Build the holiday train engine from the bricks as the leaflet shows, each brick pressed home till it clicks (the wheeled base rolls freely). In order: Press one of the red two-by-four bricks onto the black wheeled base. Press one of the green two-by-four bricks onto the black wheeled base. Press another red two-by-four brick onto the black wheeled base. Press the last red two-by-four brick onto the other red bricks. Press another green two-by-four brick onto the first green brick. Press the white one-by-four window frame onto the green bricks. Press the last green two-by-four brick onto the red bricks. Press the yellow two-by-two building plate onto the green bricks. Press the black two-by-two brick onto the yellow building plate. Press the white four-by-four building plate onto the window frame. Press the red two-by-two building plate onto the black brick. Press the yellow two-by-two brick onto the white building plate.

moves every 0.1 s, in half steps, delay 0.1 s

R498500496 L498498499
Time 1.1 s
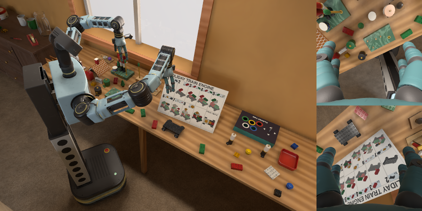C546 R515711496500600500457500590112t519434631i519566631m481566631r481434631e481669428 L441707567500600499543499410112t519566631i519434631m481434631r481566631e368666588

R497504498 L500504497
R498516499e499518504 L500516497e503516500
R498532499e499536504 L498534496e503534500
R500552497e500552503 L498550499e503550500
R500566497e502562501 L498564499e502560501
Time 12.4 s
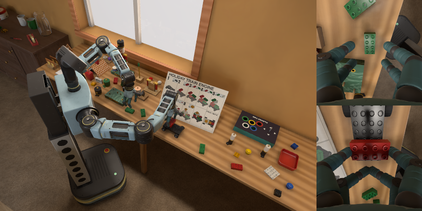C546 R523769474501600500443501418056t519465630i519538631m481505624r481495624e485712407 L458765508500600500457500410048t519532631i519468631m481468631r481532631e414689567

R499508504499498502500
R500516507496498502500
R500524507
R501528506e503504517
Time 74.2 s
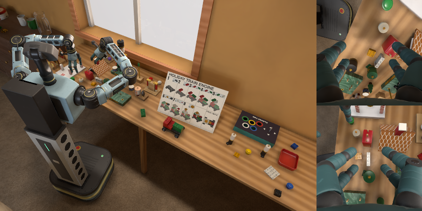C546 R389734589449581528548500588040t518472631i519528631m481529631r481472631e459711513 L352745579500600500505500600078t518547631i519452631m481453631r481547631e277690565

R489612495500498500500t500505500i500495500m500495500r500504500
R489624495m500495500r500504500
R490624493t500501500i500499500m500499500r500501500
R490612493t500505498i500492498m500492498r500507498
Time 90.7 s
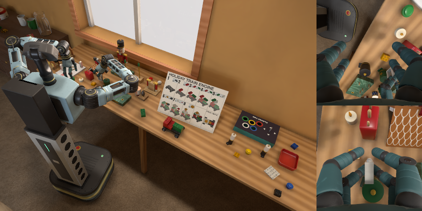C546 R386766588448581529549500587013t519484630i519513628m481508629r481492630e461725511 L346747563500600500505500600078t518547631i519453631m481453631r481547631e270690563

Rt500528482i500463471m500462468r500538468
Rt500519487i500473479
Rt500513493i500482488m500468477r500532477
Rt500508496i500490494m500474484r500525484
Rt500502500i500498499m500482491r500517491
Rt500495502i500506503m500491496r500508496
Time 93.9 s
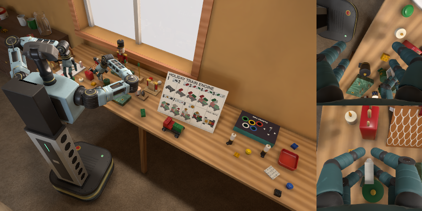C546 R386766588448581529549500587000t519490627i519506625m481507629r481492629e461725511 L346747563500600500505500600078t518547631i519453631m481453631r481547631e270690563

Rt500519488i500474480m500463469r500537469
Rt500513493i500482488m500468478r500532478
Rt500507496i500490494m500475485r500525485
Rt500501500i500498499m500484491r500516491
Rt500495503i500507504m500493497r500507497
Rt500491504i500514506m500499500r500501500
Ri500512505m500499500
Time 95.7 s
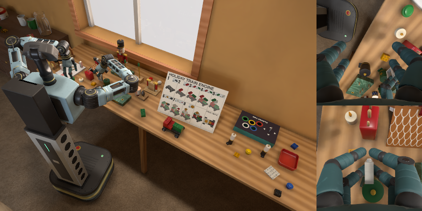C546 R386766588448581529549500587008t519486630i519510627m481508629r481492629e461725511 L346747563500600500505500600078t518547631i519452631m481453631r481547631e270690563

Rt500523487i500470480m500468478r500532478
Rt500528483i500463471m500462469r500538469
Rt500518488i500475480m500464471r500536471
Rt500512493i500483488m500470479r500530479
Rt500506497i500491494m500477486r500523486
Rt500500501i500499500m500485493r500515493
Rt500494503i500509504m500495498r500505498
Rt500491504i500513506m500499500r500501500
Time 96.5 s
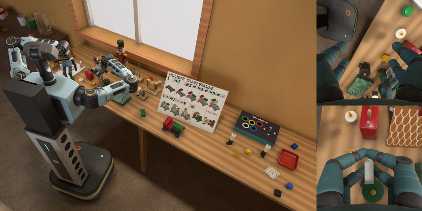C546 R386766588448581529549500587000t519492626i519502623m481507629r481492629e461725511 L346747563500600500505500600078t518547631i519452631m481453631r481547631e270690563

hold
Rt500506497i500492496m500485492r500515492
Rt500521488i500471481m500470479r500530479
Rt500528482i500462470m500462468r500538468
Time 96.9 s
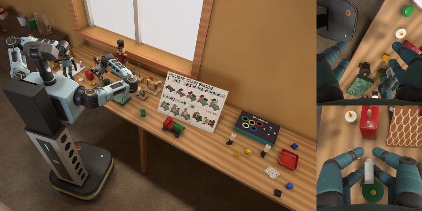C546 R386766588448581529549500587011t519485630i519512628m481507629r481492629e461725511 L346747563500600500505500600078t518547631i519453631m481453631r481547631e270690563

Rt500520487i500473478
Rt500514492i500480485m500467475r500533475
Rt500508496i500488492m500473482r500527483
Rt500502499i500496497m500481489r500519489
Rt500496502i500504502m500490495r500510495
Rt500490505i500513506m500499500r500501500
Rt500491504m500499500r500501500
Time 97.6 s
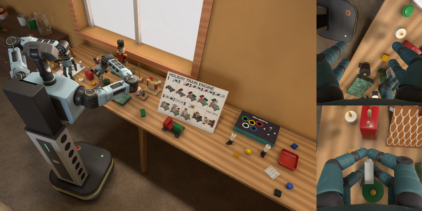C546 R386766588448581529549500587000t519490627i519504624m481507629r481492629e461725511 L346747563500600500505500600078t518547631i519452631m481453631r481547631e270690563

Rt500504499i500497499m500487494r500513494
Rt500520489i500475484m500471480r500529480
Rt500529482i500463471m500462468r500538468
Rt500520487i500472478r500538469
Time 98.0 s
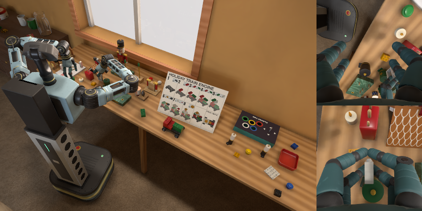C546 R386766588448581529549500587000t519493626i519503624m481507630r481492630e461725511 L346747563500600500505500600078t518547631i519452631m481453631r481547631e270690563

Rt500514491i500479485m500467474r500534474
Rt500508495i500487492m500473482r500527482
Rt500502499i500495498m500481489r500519489
Rt500497502i500504502m500490495r500510495
Rt500491505i500513506m500500499r500501500
Rr500500499
Rt500502500i500499500m500489495r500511495
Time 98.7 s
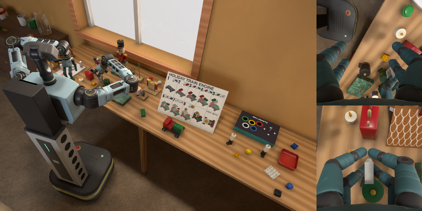C546 R386766588448581529549500587005t519487629i519508626m481508630r481492630e461725511 L346747563500600500505500600078t518547631i519452631m481453631r481547631e270690563

Rt500518490i500476486m500473483r500527483
Rt500529481i500463470m500462468r500538468
Rt500521486i500471477m500463470r500537470
Rt500515491i500478484m500466474r500534474
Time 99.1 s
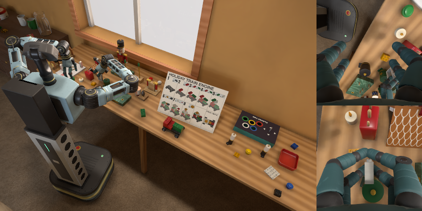C546 R386766588448581529549500587000t519492626i519502623m481507629r481492629e461725511 L346747563500600500505500600078t518547631i519452631m481453631r481547631e270690563

Rt500509495i500487491m500473482r500527482
Rt500503499i500495497m500480489r500520489
Rt500497502i500503502m500489495r500511495
Rt500491504i500512506m500499500r500501500
Rt500491504i500512506r500501500
Rt500498501i500504502m500494498r500506498
Rt500514493i500482490m500478487r500522487
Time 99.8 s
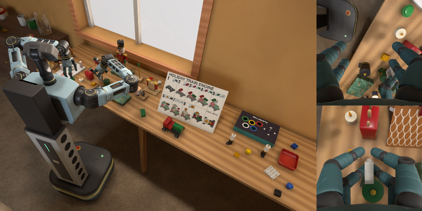C546 R386766588448581529549500587012t519484630i519512628m481508630r481492630e461725511 L346747563500600500505500600078t518547631i519452631m481453631r481547631e270690563

Rt500527484i500465475m500465473r500535473
Rt500525484i500466474m500463469r500538469
Rt500517489i500476482m500465472r500535472
Rt500511494i500484489m500471480r500529480
Rt500505497i500492495m500479487r500521487
Rt500499501i500501501m500487494r500513494
Rt500493503i500510504m500497498r500503498
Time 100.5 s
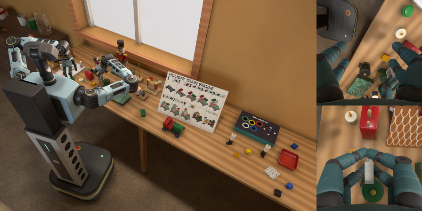C546 R386766588448581529549500587000t519491626i519502624m481507630r481492630e461725511 L346747563500600500505500600078t518547631i519452631m481453631r481547631e270690563

Rt500491504i500513505m500500499r500500499
Rt500494503i500509504m500498499r500502499
Rt500510495i500487493m500481490r500519490
Rt499524486i500468478m500467476r500533476
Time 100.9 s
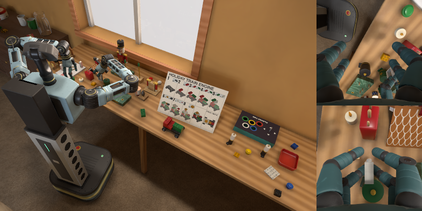C546 R386766588448581529549500587013t519484630i519512628m481508629r481492629e461725511 L346747563500600500505500600078t518547631i519452631m481453631r481547631e270690563

Rt499528482i500464471m500462468r500538468
Rt500518489i500475481m500464471r500536471
Rt500512494i500483489m500470479r500530479
Rt500506497i500491495m500477486r500523486
Rt500500501i500499500m500485493r500515493
Rt500494503i500508504m500495498r500505498
Rt500491504i500513505m500499500r500501500
Rt500493502i500510504m500498499r500502499
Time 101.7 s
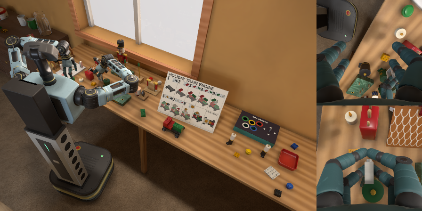C546 R386766588448581529549500587000t518490628i519504625m481507629r481492629e461725511 L346747563500600500505500600078t518547631i519453631m481453631r481547631e270690563

Rt500509496i500488494m500481490r500519490
Rt500523487i500469479m500468476r500533476
Rt500527483i500464472m500462468r500538468
Rt500519488i500474479m500463469r500537469
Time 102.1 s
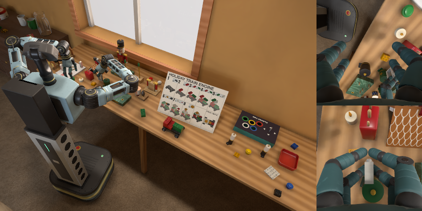C546 R386766588448581529549500587000t518492627i519503624m481507629r481492629e461725511 L346747563500600500505500600078t518547631i519453631m481453631r481547631e270690563

Rt500513493i500482488m500469478r500531478
Rt500507497i500490494m500476485r500524485
Rt500501500i500498499m500484491r500516491
Rt500494503i500507503m500493497r500507497
Rt500490504i500513506m500500499r500501500
Ri500512505m500500499
Rt500507496i500491495m500483491r500517491
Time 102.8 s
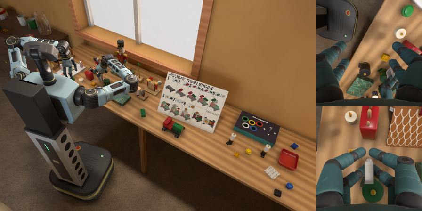C546 R386766588448581529549500587008t518485630i519510627m481508629r481492630e461725511 L346747563500600500505500600078t518547631i519452631m481453631r481547631e270690563

Rt500523487i500471480m500469478r500531478
Rt500529482i500463471m500462469r500538468
Rt500519488i500474480m500463470r500537470
Rt500512493i500483488m500469478r500531478
Rt500506497i500491495m500476486r500524485
Rt500500501i500499500m500484492r500515492
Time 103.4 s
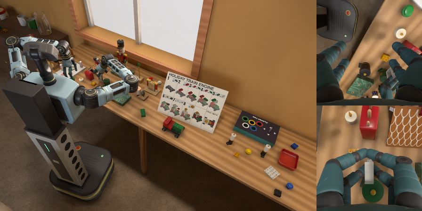C546 R386766588448581529549500587000t518492626i519502623m481507629r481492630e461725511 L346747563500600500505500600078t518547631i519452631m481453631r481547631e270690563

Rt500494503i500508504m500493497r500506497
Rt500491504i500513506m500499500r500500499
hold
Rt500507496i500491495m500484491r500517491
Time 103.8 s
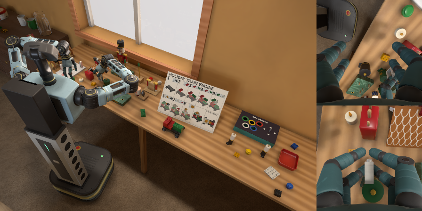C546 R386766588448581529549500587008t518485629i519510627m481507629r481492629e461725511 L346747563500600500505500600078t518547631i519452631m481453631r481547631e270690563

Rt500523488i500471480m500469478r500532478
Rt500528483i500463471m500462468r500538469
Rt500519488i500474479m500463469
Rt500513493i500482488m500469477r500532478
Rt500507497i500490494m500476485r500525485
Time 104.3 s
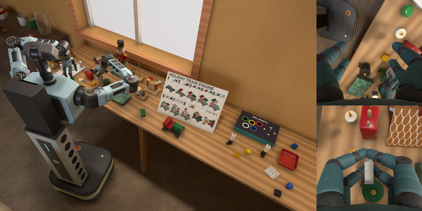C546 R386766588448581529549500587000t518492626i519502623m481507629r481492629e461725511 L346747563500600500505500600078t518547631i519452631m481453631r481547631e270690563

Rt500501500i500498499m500484491r500517491
Rt500495503i500507503m500493497r500507497
Rt500490504i500513506m500499500r500501500
Rt500492503i500512505m500499500
Rt500504498i500495498m500487494r500513494
Rt500520490i500474484m500471481r500529481
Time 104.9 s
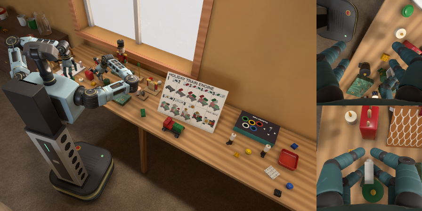C546 R386766588448581529549500587011t518484630i519512628m481508630r481492630e461725511 L346747563500600500505500600078t518547631i519452631m481453631r481547631e270690563

Rt500529482i500462471m500462468r500538468
Rt500521486i500472477
Rt500515491i500479485m500466474r500534474
Rt500509495i500487492m500473482r500527482
Rt500503499i500495497m500481489r500520489
Rt500497502i500504502m500489495r500511495
Rt500491504i500513505m500499499r500501499
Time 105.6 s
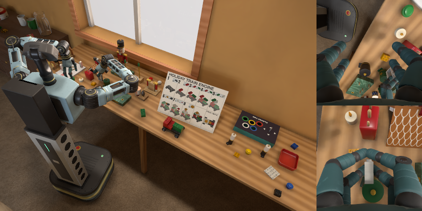C546 R386766588448581529549500587000t518492626i519502623m481507630r481492630e461725511 L346747563500600500505500600078t518547631i519452631m481453631r481547631e270690563

Rm500500499r500501500
Rt500499500i500502501m500493496r500508496
Rt500516493i500480489m500476486r500524486
Rt501527483i500465474m500464471r500536471
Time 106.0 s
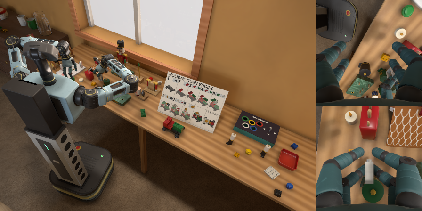C546 R386766588448581529549500587012t518484630i519512627m481508629r481492630e461725511 L346747563500600500505500600078t518547631i519452631m481453631r481547631e270690563

Rt501524485i500467475m500462469r500538469
Rt500517489i500476482m500464472r500536472
Rt500511494i500484490m500471480r500529480
Rt500505498i500492496m500478487r500522487
Rt500499501i500500501m500486493r500514493
Rt500493503i500509504m500496498r500504498
Rt500491504i500513506m500499500r500501500
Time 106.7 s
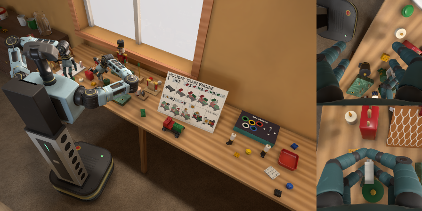C546 R386766588448581529549500587000t519492627i519502623m481507629r481492629e461725511 L346747563500600500505500600078t518547631i519452631m481453631r481547631e270690563

Rt500493503r500501500
Rt500508497i500491496m500484492r500516492
Rt500523487i500470480m500469478r500531478
Rt500529482i500462470m500462468r500538468
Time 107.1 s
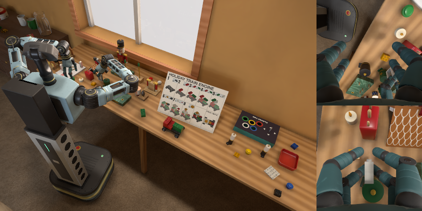C546 R386766588448581529549500587011t519485630i519512628m481507630r481492630e461725511 L346747563500600500505500600078t518547631i519452631m481453631r481547631e270690563

Rt500519488i500473479m500463470r500537470
Rt500513492i500481486m500469477r500532477
Rt500507496i500489493m500476484r500525484
Rt500501499i500497498m500484491r500516491
Rt500495503i500506503m500493497r500507497
Rt500491504i500513506m500499500r500500499
Ri500512505m500499500
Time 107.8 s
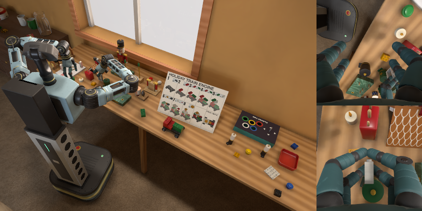C546 R386766588448581529549500587000t519489628i519505625m481507630r481492630e461725511 L346747563500600500505500600078t518547631i519452631m481453631r481547631e270690563

Rt500504498i500496498m500488494r500513494
Rt500519490i500474484m500472481r500528482
Rt500528482i500462470m500462467r500538468
Rt500521487i500471477m500463468r500538469
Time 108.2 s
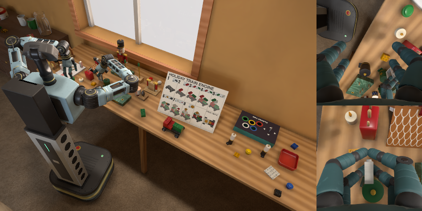C546 R386766588448581529549500587000t519491627i519505625m481507630r481492629e461725511 L346747563500600500505500600078t518547631i519452631m481453631r481547631e270690563

Rt500515491i500479484m500467474r500534475
Rt500509495i500487491m500473482r500527482
R498498496t500503499i500495497m500481489r500520489 L490500500
R489494495502500501500t500497502i500503502m500490495r500511495 L456500512
R477490491502500504500t500491504i500512505m500499499r500501499 L418498524
R456488485504500508500t500491504i500512505m500500499r500501500 L395498532
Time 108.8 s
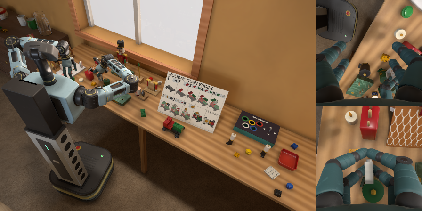C546 R386765588448581529549500587000t519491627i519503624m481507630r481492629e461725511 L345747564500600500505500600078t518547631i519453631m481453631r481547631e268691562

R437488478506500509500t500501500i500500501m500491496r500509496 L396500530e410538454
R420490471508500513500t500517491i500478487m500475484r500525484 L426500520e440524463
R409494465508500516500t500528482i500464472m500463469r500537469
R403500463510500517500t500523485i500469475m500462468r500538468 L486498502
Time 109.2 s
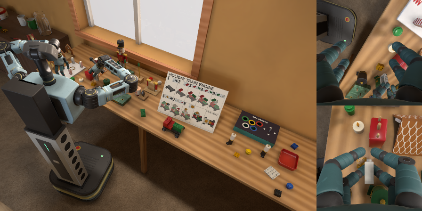C546 R379764586446578531549500587008t519486629i519510627m481507629r481492629e460726512 L331747569501600500505500600078t518547631i519453631m481453631r481547631e254696556

R400506464510500517500t500514492i500480486m500468477r500532477
R406514466510500517500t500508496i500488493m500475484r500525484
R414520469508500516500t500502500i500496498m500483491r500517491
R430522473507500515500t500496502i500505502m500492496r500508496
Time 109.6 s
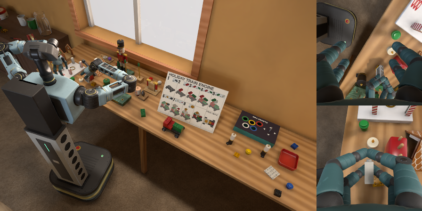C546 R362764580438571535549500587000t519493626i519502624m481507629r481492629e457729515 L327747570500600500505500600078t518547631i519452631m481453631r481547631e253697555

R447524478505498511500t500491504i500512505m500499500r500501500
R465520484504500508500m500499500r500501500
R478516489t500501500i500499500m500491496r500509496
Rt500517491i500477487m500474484r500526484
